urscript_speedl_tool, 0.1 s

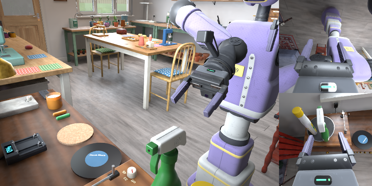R 113 186 371, -63 50 -60, -69 0 72, 68. L 360 91 483, 0 100 0, -65 0 76, 68. Camera 518, 1 41 91, 100 -3 0

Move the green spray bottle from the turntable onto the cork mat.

speedl(in_tool([0.010, -0.036, 0.107, 0.04, 0.23, 0.02]), a=5) # right
rq_move(0) # right
speedl(in_tool([0.000, 0.000, 0.000, 0.00, 0.00, 0.00]), a=5) # left
rq_move(0) # left
